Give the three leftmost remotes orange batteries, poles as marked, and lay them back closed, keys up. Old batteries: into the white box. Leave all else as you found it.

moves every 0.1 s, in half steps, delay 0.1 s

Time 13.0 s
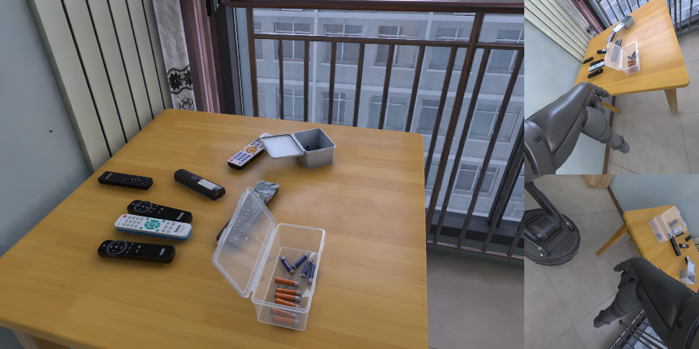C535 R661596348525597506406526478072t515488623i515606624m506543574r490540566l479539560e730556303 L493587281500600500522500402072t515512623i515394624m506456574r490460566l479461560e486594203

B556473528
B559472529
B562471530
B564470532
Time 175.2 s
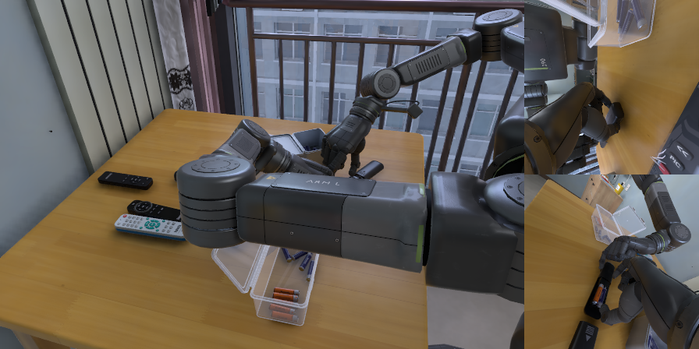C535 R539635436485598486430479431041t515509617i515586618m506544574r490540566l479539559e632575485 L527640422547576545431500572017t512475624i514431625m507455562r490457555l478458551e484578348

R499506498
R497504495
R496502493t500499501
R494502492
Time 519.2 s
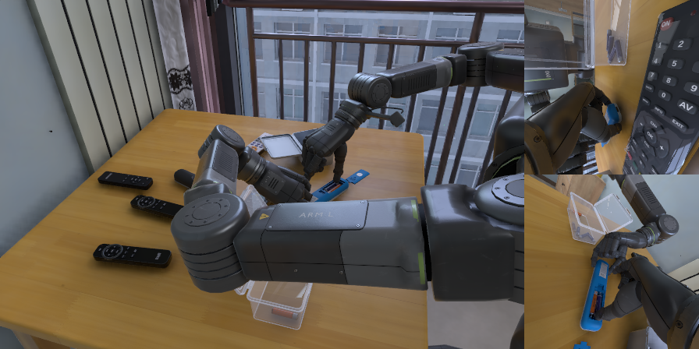C535 R527633431483598488419479446057t516498625i515598626m506544574r490540566l479539560e625590482 L515640415548576543434500575020t515477624i514429625m507455562r490457556l478458551e483589341

R504510501t499495499
R504512501t499494499
R503514503t499493499
R503514503499502502500t500492498
hold
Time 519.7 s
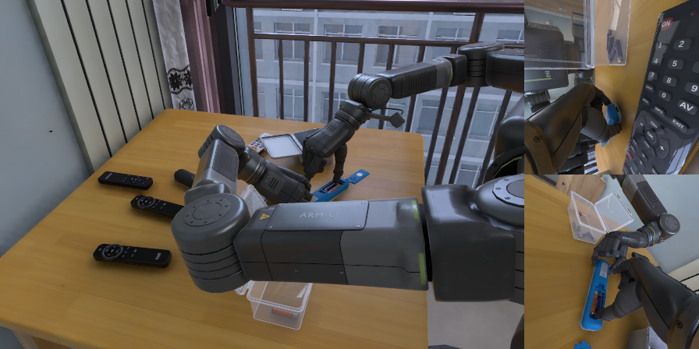C535 R526634431483598489418480446057t515498625i515598626m506544574r490540566l479539560e625590482 L515640415548576543434499575020t515477624i514429625m507455562r490457556l478458551e483589341

Rt499491498
Rt499491498
Rt499490498
R504510501497500503500
R502506501493500509500t500489498
R501504498491500512500
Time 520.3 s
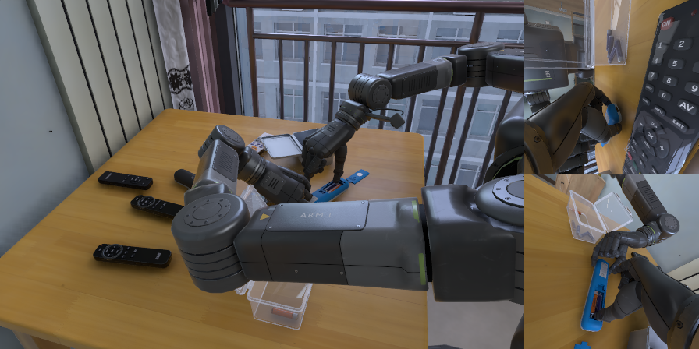C535 R526634431482598488418479446059t515497625i515598626m506544574r490540566l479539560e625591482 L515640415548576543434499575020t515477624i514429625m507455562r490457556l478458551e483589341

R499502496490500514500t500490497
R498500493490500514500
R498500493490500514500
R497500495490500514500t501497499
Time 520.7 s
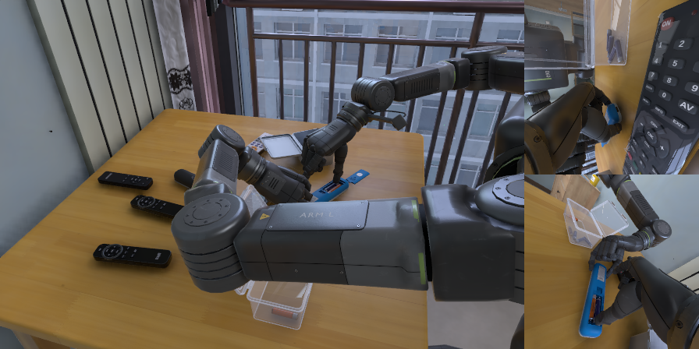C535 R525632430474595483421469448067t514489623i515598626m506544574r490540566l479539560e628594481 L515640415548576543434499575020t515477624i514429625m507455562r490457556l478458551e483589341

R498498493490500514500t501501500
R500498494492500512500t502504501
R500498494t502507502
Rt502509503
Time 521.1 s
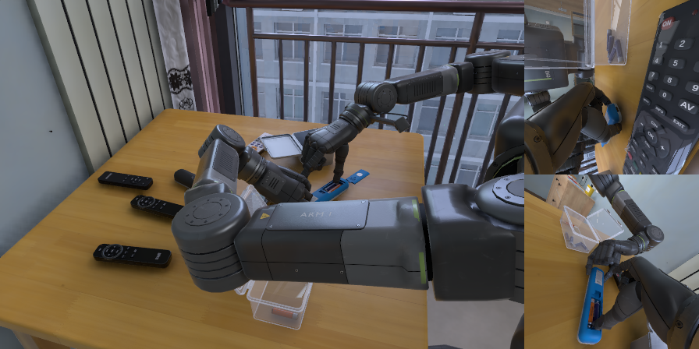C535 R525631429468592479423462449071t514485621i515598626m506544574r490540566l479539560e630595481 L515640415548576543434499575020t515477624i514429625m507455562r490457556l478458551e483589341

Rt502511503
Rt503513503
Rt503515503
Rt503515503
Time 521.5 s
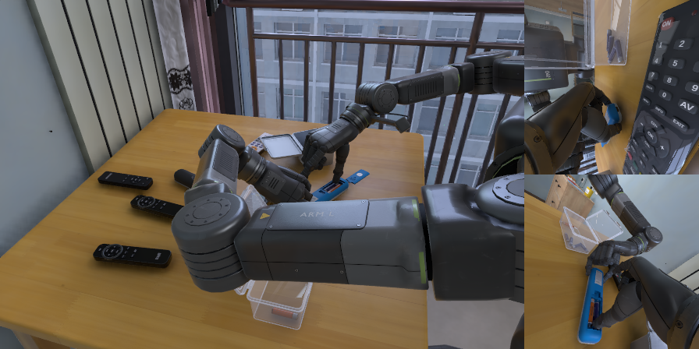C535 R525631430467592479423461449068t514488623i515598626m506544574r490540566l479539560e630595481 L515640415548576543434499575020t515477624i514429625m507455562r490457556l478458551e483589341

Rt503515503
R496498493t503516503e498498499
R496494493t503517503
R496492493t503518503
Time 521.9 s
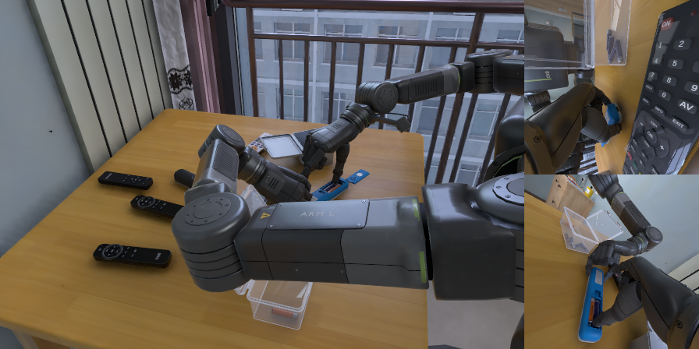C535 R525631430467592479423461449066t514489623i515598626m506544574r490540566l479539560e630595481 L515640415548576543434499575020t515477624i514429625m507455562r490457556l478458551e483589341

R498492493t503519503
R499490496t503520503
R499490496t503521503
R499490496
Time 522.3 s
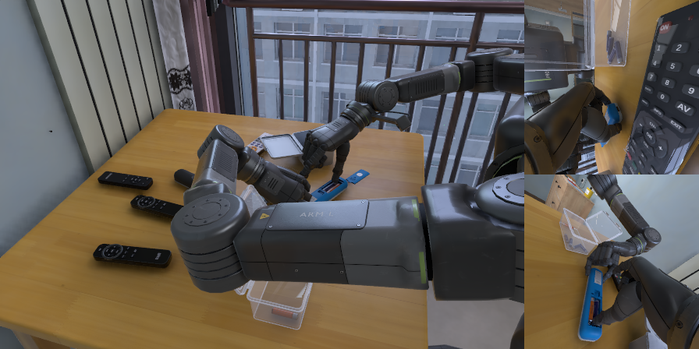C535 R525630430467592479423461449064t515491623i515598626m506544574r490540566l479539560e630594481 L515640415548576543434499575020t515477624i514429625m507455562r490457556l478458551e483589341

R497490495t503521503
R497488495
R497488495t503520502
R499490496t503520502
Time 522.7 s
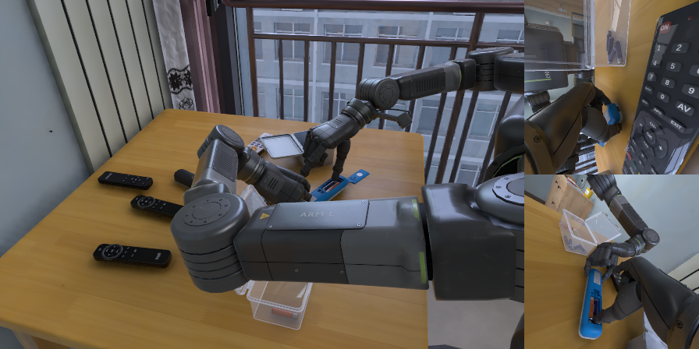C535 R525628430467592479423461449062t515494624i515598626m506544574r490540566l479539560e631593481 L515640415548576543434499575020t515477624i514429625m507455562r490457556l478458551e483589341

R502492499
R504494501t502519502
R504496501
R504496501
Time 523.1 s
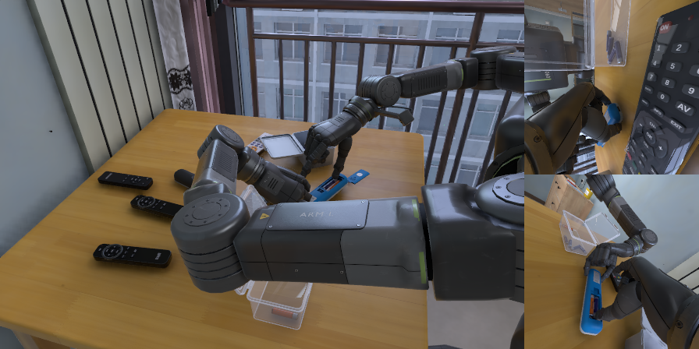C535 R527628431467592478423461449056t516500625i515598626m506544574r490540566l479539560e633593482 L515640415548576543434499575020t515477624i514429625m507455562r490457556l478458551e483589341

R506494502t501513501
R508494502t501511501
R507496504t501508501
R507496504t500504500
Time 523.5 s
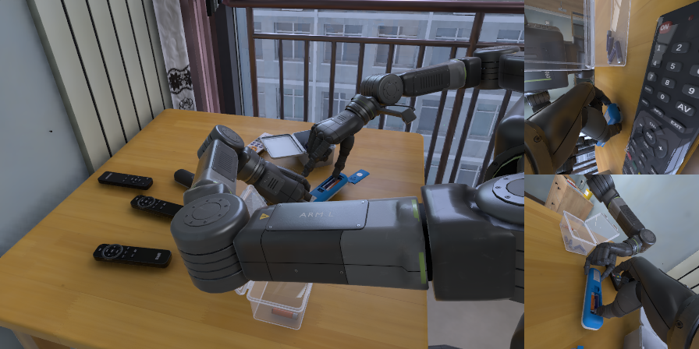C535 R528627432467592478424460449050t517505626i515598626m506544574r490540566l479539560e634593482 L515640415548576543434499575020t515477624i514429625m507455562r490457556l478458551e483589341

R507496504t499494499
R505488504t498488499
R504482501t499488499
R502484501t499492499
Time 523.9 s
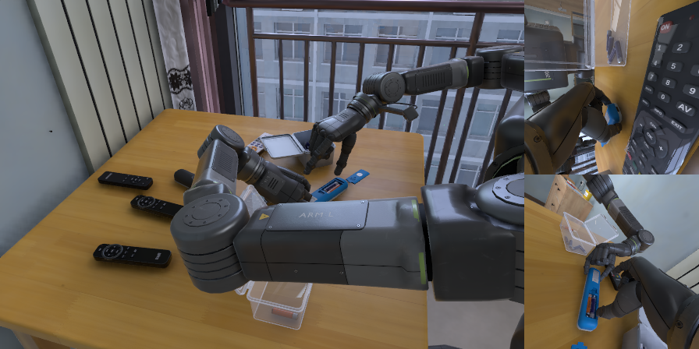C535 R529625433466591478424459450057t515498625i515598626m506544574r490540566l479539560e636592482 L515640415548576543434499575020t515477624i514429625m507455562r490457556l478458551e483589341

hold
hold
hold
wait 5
R490510491505500491500
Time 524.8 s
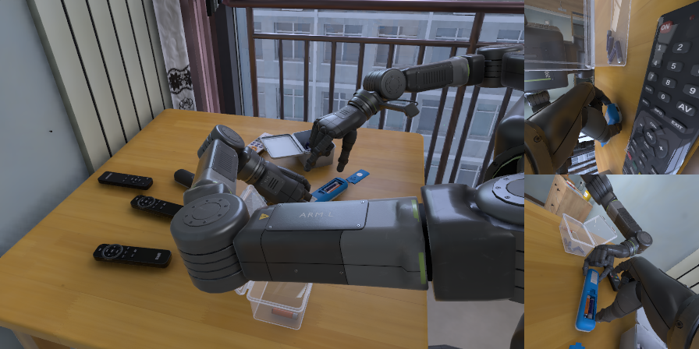C535 R529625433466591478424459450061t515495625i515598626m506544574r490540566l479539560e636592482 L515640415548576543434499575020t515477624i514429625m507455562r490457556l478458551e483589341

R481520485512500480500
R476526481517498476500
R480526484517500478500
R489520489510500486500
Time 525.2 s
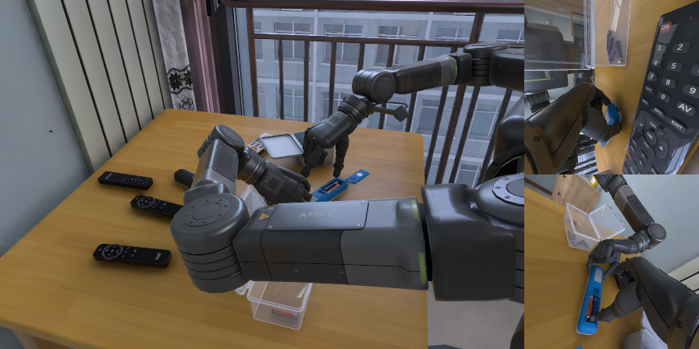C535 R525630430480597487419476446061t515495625i515598626m506544574r490540566l479539560e624590482 L515640415548576543434499575020t515477624i514429625m507455562r490457556l478458551e483589341

R497512495
R501510498e496498501
R502510501500500500500
R503506503
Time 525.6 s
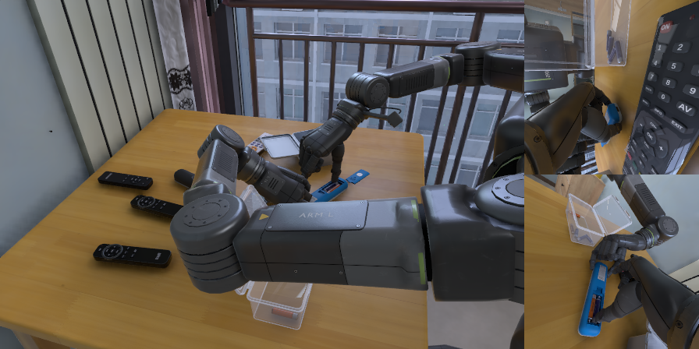C535 R525633430483598488419479446061t515495625i515598626m506544574r490540566l479539560e622590482 L515640415548576543434499575020t515477624i514429625m507455562r490457556l478458551e483589341

R509504507
R511504507
R511506507
R509508507t500498499
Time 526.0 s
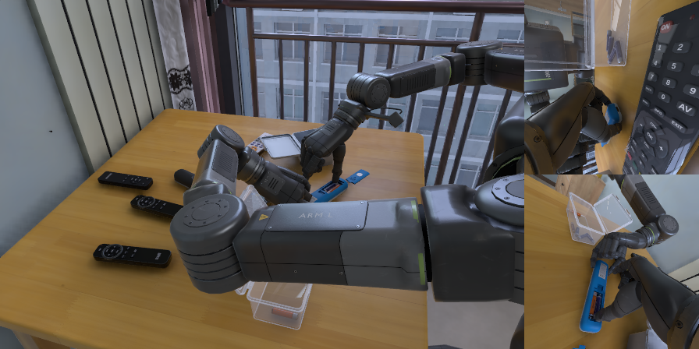C535 R526633431483598488419479446059t515497625i515598626m506544574r490540566l479539560e624589482 L515640415548576543434499575020t515477624i514429625m507455562r490457556l478458551e483589341

R505508504
R503512503
R504514501t499494499
R503516503t499494499
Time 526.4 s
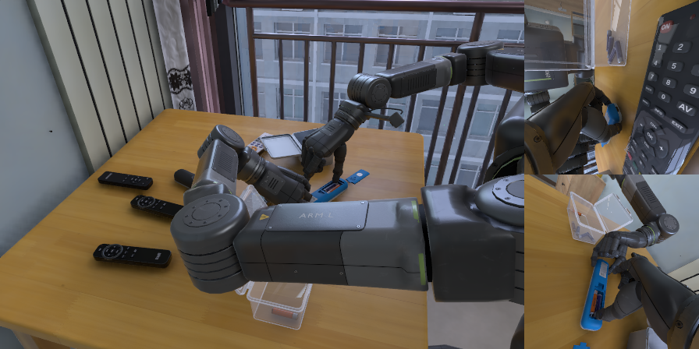C535 R526634431483598488419479446057t516499625i515598626m506544574r490540566l479539560e624590482 L515640415548576543434499575020t515477624i514429625m507455562r490457556l478458551e483589341

R505516504t499493498
R505516504t499492498
Rt499491498 Lt506459483
hold
Rt499490498
Rt499490498
R506514502497500503500t499489498
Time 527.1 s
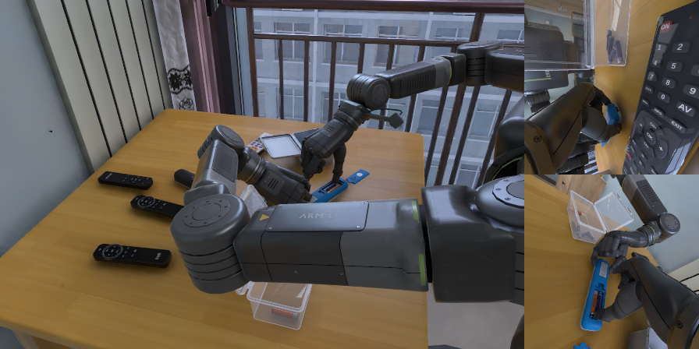C535 R526634431483598489418480446058t515498625i515598626m506544574r490540566l479539560e624590482 L515640415548576543434499575020t515477624i514429625m507455562r490457556l478458551e483589341

R502510501493500509500
R501506498492500514500t499488497
R501504498489500516500
R501502496490500514500
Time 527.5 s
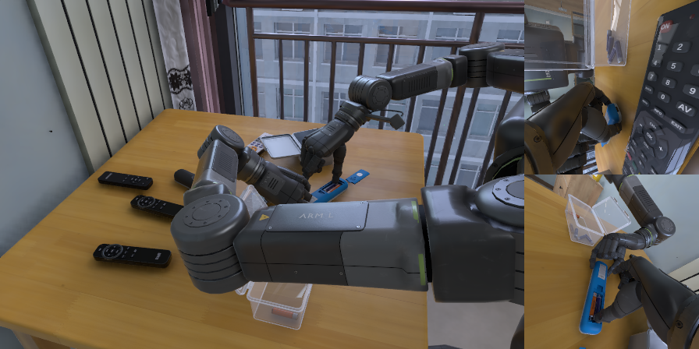C535 R525633430478597486420474446062t515493624i515598626m506544574r490540566l479539560e625591482 L515640415548576543434500575020t515477624i514429625m507455562r490457556l478458551e483589341

R499502496490500514500
R500502494489500516500t500496499
R500500494489500516500t500499500
R498500493492500512500t501502501
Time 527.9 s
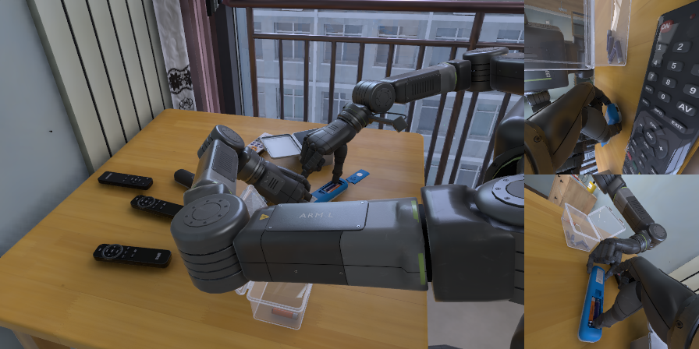C535 R524632429470593480422464448069t514486622i515598626m506544574r490540566l479539560e628593481 L515640415548576543434499575020t515477624i514429625m507455562r490457556l478458551e483589341

R496500493t501505501
R496502493t502508502
R496502493t502511503
Rt502513503
Rt502515504
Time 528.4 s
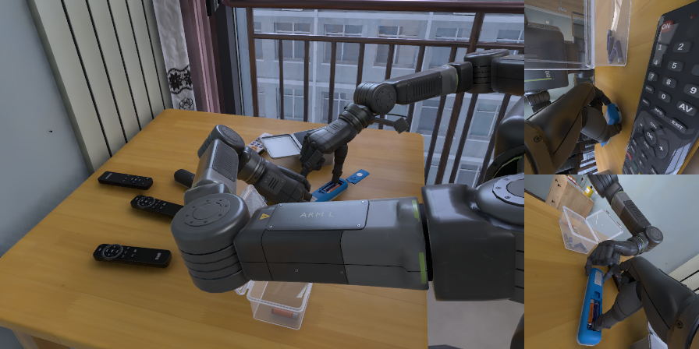C535 R524631429467592479423461449071t514485622i515598626m506544574r490540566l479539560e629595481 L515640415548577543434499575020t515477624i514429625m507455562r490457556l478458551e483589341

Rt502517504
Rt502518503
Rt502520504
Rt502521503
Rt502522503
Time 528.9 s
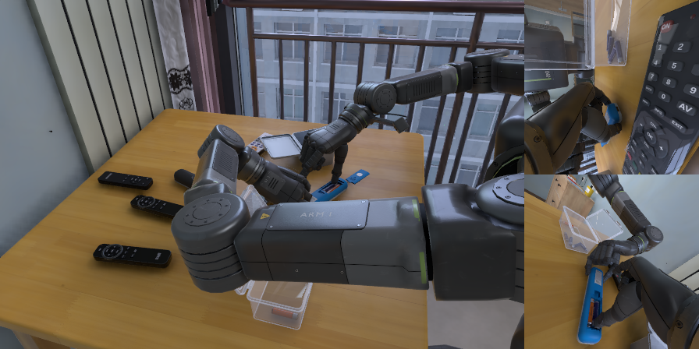C535 R524631429468592479423462449067t515489623i515598626m506544574r490540566l479539560e629594481 L515640415548577543434499575020t515477624i514429625m507455562r490457556l478458551e483589341

Rt503523503
Rt502523503
Rt503524503
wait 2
R494498490t503525503
hold
R494496490
R494492490t503526503
R496492491
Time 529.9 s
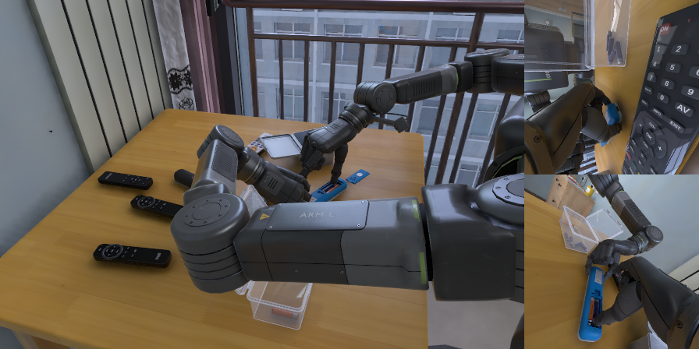C535 R524631429468592479423462449066t515490623i515598626m506544574r490540566l479539560e629594481 L514640415548577543434499575020t515477624i514429625m507455562r490457556l478458551e483589341

R496490491t503526503
R498490493t503526503
R498488493t503526503
R498488493t503526503
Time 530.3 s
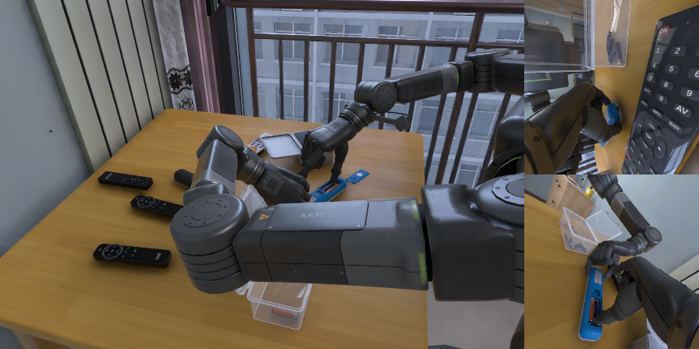C535 R524630429468592479423461449064t514492624i515598626m506544574r490540566l479539560e630594481 L514640415548577543434499575020t515477624i514429625m507455562r490457556l478458551e483589340

R496488493t503524503
R495490495
R497490495t503522503
hold
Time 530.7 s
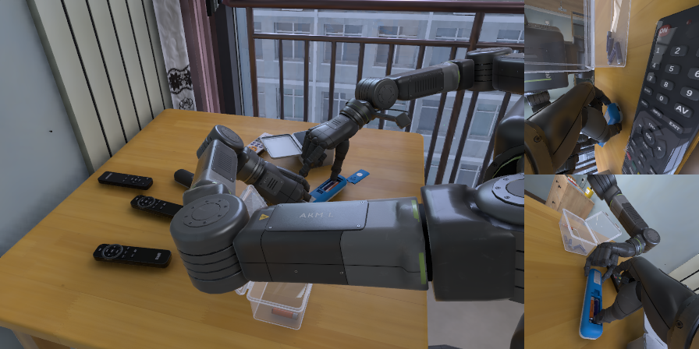C535 R525629430468592479423461449062t514494624i515598626m506544574r490540566l479539560e630593481 L514640415548577543434499575020t515477624i514429625m507455562r490457556l478458551e483589340

R496494493
R496496493497500503500t503520502
hold
Rt503520502
R496496493497500503500
Rt504519502
hold
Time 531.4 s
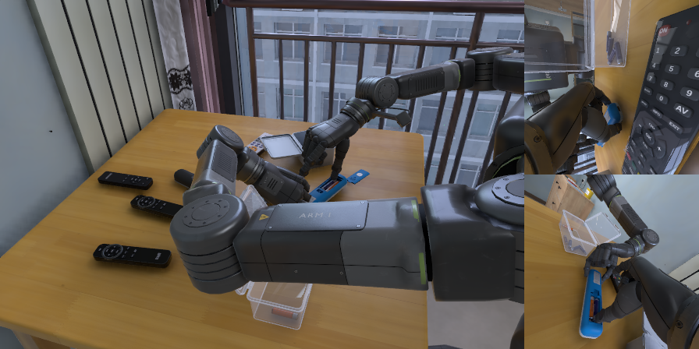C535 R525628430468592478424461449062t515494624i515598626m506544574r490540566l479539560e630593482 L514640415548577543434499575020t515477624i514429625m507455562r490457556l478458551e483589340

hold
Rt503519502 L508510502
hold
L508512502
L508514502
L508516502
L508518502t505460483i508541482
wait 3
Rt503518502
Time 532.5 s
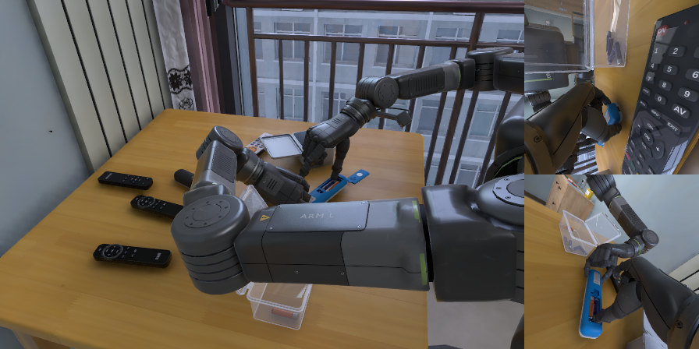C535 R525628430467592478424461449062t515494624i515598626m506544574r490540566l479539560e630593481 L514640415548576543434500575020t514477624i514429625m507455562r490457556l478458551e483589341

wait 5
R495500495 L508514502
R495504495 L508512502
R496506493 L508510502
R496506493 L508508500
R496506493
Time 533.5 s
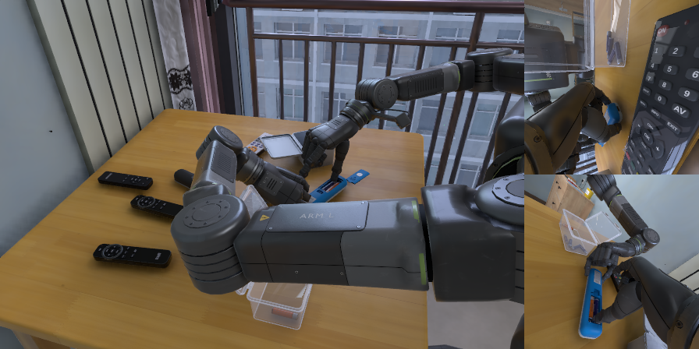C535 R525629430468592478423461449062t515493624i515598626m506544574r490540566l479539560e630594481 L514640415548576543434500575019t514477624i514429625m507455562r490457556l478458551e483589341

R498506493t503520502 L508506502
R498506493
R497506495
R499508496501500498500 L508502502
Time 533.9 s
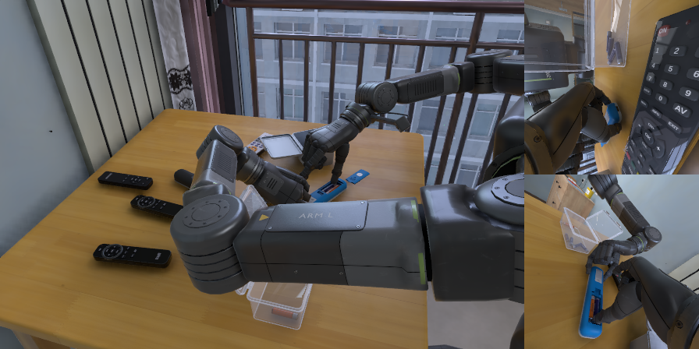C535 R525631430467592478424461449062t515493624i515598626m506544574r490540566l479539560e631595481 L514640415548577543434500575020t515477624i514429625m507455562r490457556l478458551e483589341

R501510496504500493500 L508496502t503469490i505532489
R501512498507500491500t502518502e487488503 Lt501489498i502511498
R502514499505500491500 Lt499500500i500499500
Rt501514501 Lt499501500i500499500
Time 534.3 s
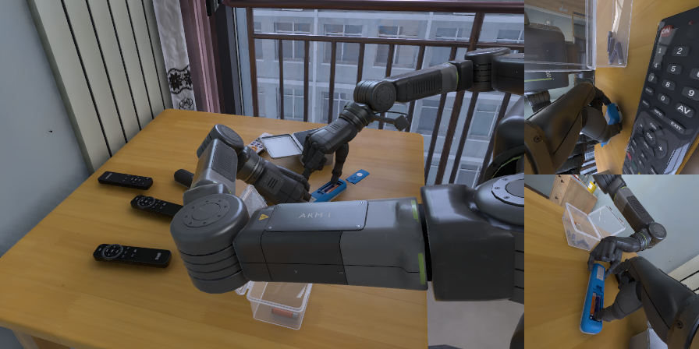C535 R525632431472594482422467447057t516498625i515598626m506544574r490540566l479539560e629593482 L514640415548577542434500575020t516478624i514429625m507455562r490457556l478458551e483589341

R501510496500500500500t501511501 L506498502t499501500i500498500
R499508496t501509501 Lt499501500i500498500
Rt500507501 L502496499t499506499i500495500m500500502r500501501l500501501
Rt500505501 L500484500500498500500t499508499i500494500m500501506r500501502e498488499
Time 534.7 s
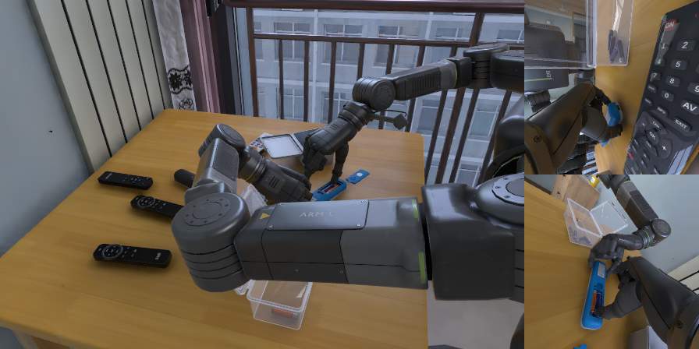C535 R526633431475596484421470447053t516503626i515598626m506544574r490540566l479539560e628592482 L515640415548577542434500575024t515480624i514426625m507455562r490457556l478458551e483589341

Rt500504500 L499474502500496500500t500497500i501504500m500501511r500502510l501503509e497482497
Rt499503500 L499474502500496500500t500495501i501505500l501502508
Rt499501500 L503486503i501505500r500501507
Rt499501500 L505492505t500496500i500505500
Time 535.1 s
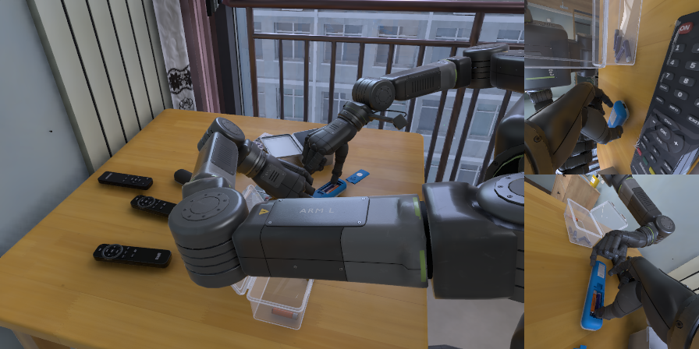C535 R526633431475595484421470447055t516501625i515598626m506544574r490540566l479539560e628592482 L515636416547577543432500574024t515481624i515427625m507457573r490460565l479461559e482586341

Rt499500500 L505496505t500499500i500501500
Rt499499500 L505498504t501490498i501510498r500500499l500500499
Rt499498500 L507498504t500499500i500502500r500499500l500500501
Rt499497500 L507498504t501492499i501508499r500500499l501500500
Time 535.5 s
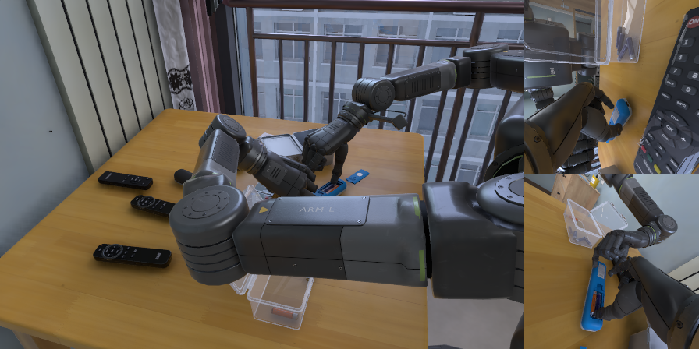C535 R526633431475595483421470447056t516500625i515598626m506544574r490540566l479539560e628592482 L516635417547577543432500574018t515477624i515430625m507457574r490460566l479461559e483586342

Rt499497499 L507500504t502480494i503520494m500500497r500500498l500499498
Rt499496499 L505504504t500502501i500497501m500500501r500500501l500499500
Rt498495499 L501510502i498492502r500500501l500500501
Rt498495499 L502516501t499509502i498490502
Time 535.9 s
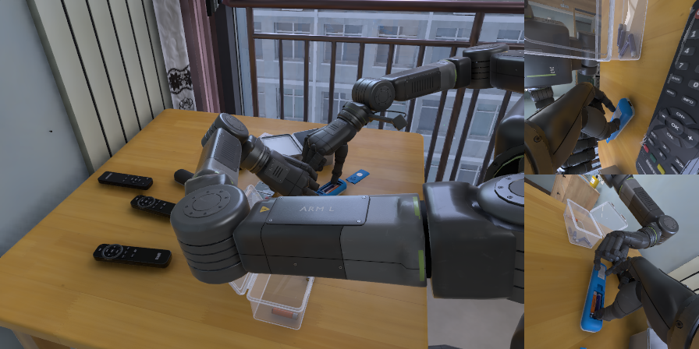C535 R526633431475595483421470447057t516499625i515598626m506544574r490540566l479539560e628592482 L517635418547577543432500574006t516468623i516438624m507457572r490460565l479460558e483586342

R502508499t498494499 L501516498t500506501
L501510498t500503500i499497499
Rt498493499 Lt501501500i500499499
Rt498493498 L502500499i500501500
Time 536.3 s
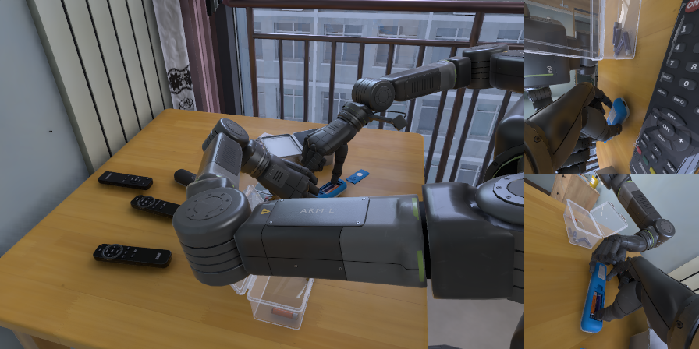C535 R525633430475595483421470447058t515498625i515598626m506544574r490540566l479539560e628592482 L517638418548577543432500574022t514479625i514427626m507457575r490460566l479461560e483588343

Rt498492498 Lt501496499i501503499
Lt502484497i502513497m500500498r500500498l500500498
Lt502480496i502517496m500500497r500500497
Rt499492498 Lt502479495i502518496m500500497l501500497
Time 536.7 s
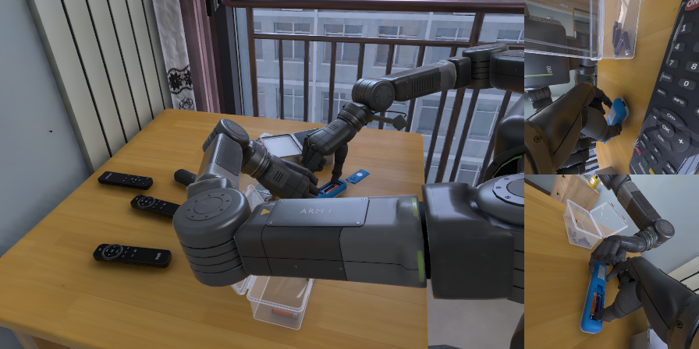C535 R525633430475595483421470447059t515497625i515598626m506544574r490540566l479539560e628592482 L517638418547577543432500574019t514477624i515429625m507456573r490460564l479461558e483588343

Rt499491498 Lt503475493i503522494m500500497r500500497
Lt503474492i504523493m500500497r500500497l501499497
Lm500500497r500500497
Rt499491497 Lm500500497r500500497l500500498
Lt503475493m500500497r500500497l500500498
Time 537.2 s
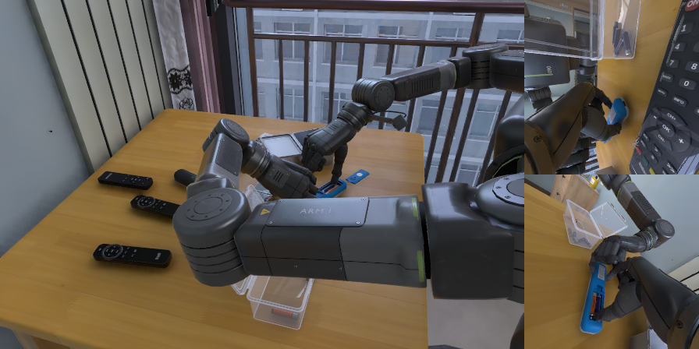C535 R525633430474595483421469447059t515497625i515598626m506544574r490540566l479539560e628592482 L517638418547577543432500574018t514476624i515430625m507456569r490460561l479460555e483588343

Lt503477493i503521494m500500497l500500498
Rt499490498 Lt505465486i505533487m500500497r500499498l500499498
Lt508450473i509547474m500499498
Lt508448471i509549471m500499498l500499499
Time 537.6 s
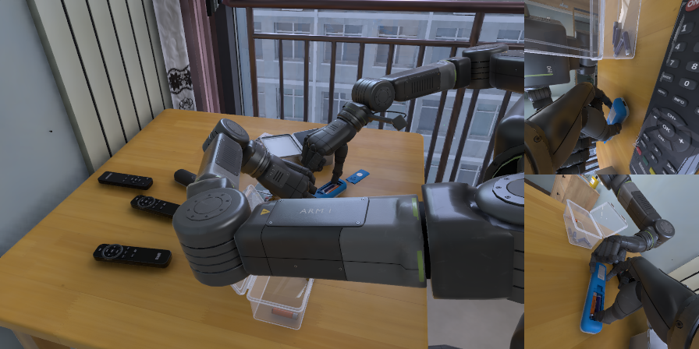C535 R525633430474595483421469447060t515496624i515598626m506544574r490540566l479539560e628592482 L517638418547577543432500574018t514476624i516430625m507456565r490460558l479460552e483588343

Lt508448471r499499499l500499499
Rt499489497 Lt508450472i510551470
Lt507453473r499499499
L501500496500500500500t507454474i511555469r500498499
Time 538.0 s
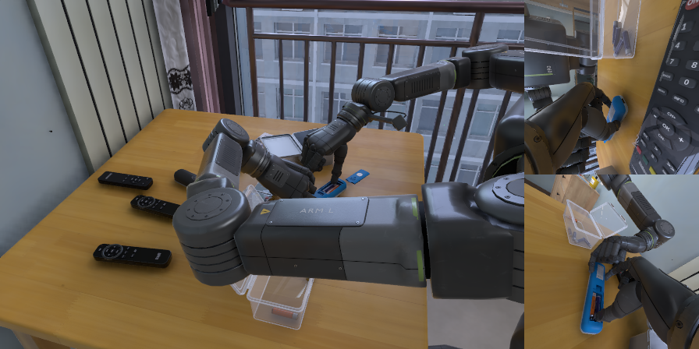C535 R525633430474595483421469447060t514496625i515598626m506544574r490540566l479539560e628592482 L517638418547577544432500573015t515470623i514426625m507455563r490458557l478458551e483588343

L501502496
L501504496
L501506496
Rt500488497 L501508496
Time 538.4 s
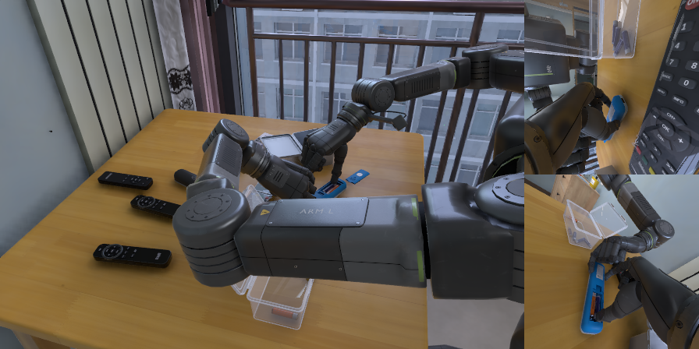C535 R525633430474595483421469447060t514496625i515598626m506544574r490540566l479539560e628592482 L517638418547576544432500573015t514470623i514425624m507455563r490457556l478458551e483588343

Rt500488496 L501508496
L501508496
hold
Rt501487497 L503508497
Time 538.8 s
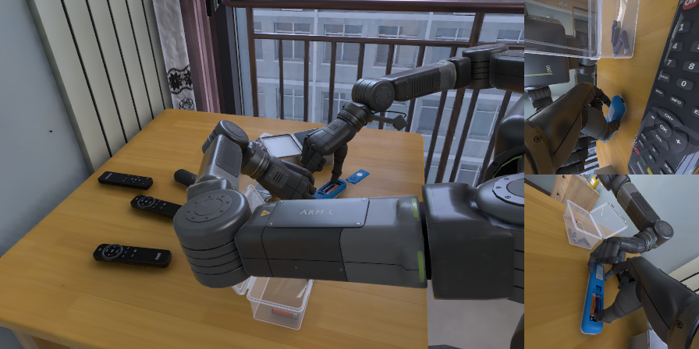C535 R525632430474595483421469447060t514496624i515598626m506544574r490540566l479539560e628592482 L517639418547576544432500573014t514470623i514425624m507455563r490457556l478458551e483588343

hold
hold
hold
Rt501487496
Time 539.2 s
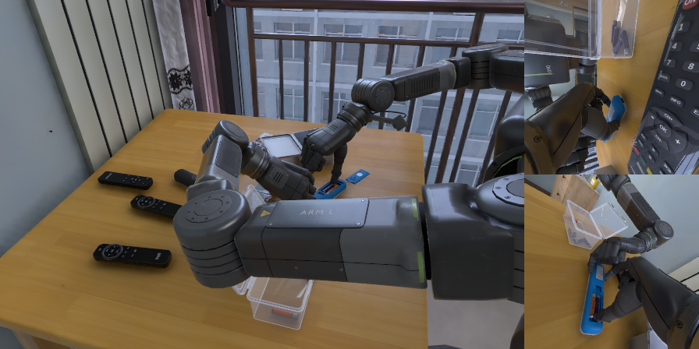C535 R525632430474595483421469447060t514495625i515598626m506544574r490540566l479539560e627592482 L517639418547576544432500573014t514470623i514425624m507455563r490457556l478458551e484588343

hold
hold
Rt502487496
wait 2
R503508497497494503500 L503510497
R500506492494490507500t502487496
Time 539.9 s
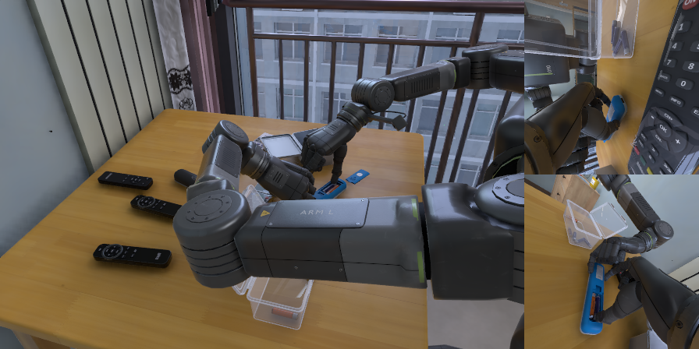C535 R525632430474595483421469447061t515495624i515598626m506544574r490540566l479539560e627592482 L517639418547576544432500573014t514470623i514425624m507455563r490457556l478458551e484588343

R500506494492492508500 L503512497
R499504496492498508500t503491497
R499504496493500509500t504494498 L503512497t508456475
R500504494493500509500
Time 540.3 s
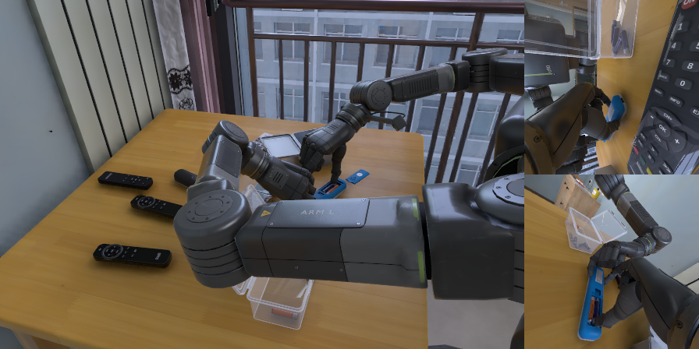C535 R524632429470593478425463445068t515488622i515598626m506544574r490540566l479539560e628594481 L517639418547576544432500573014t514469623i514424624m507455563r490457556l478458551e484589343

R500502492t505498499
R498502491
R498500491t503501500
R502498494t501502500 L503512497
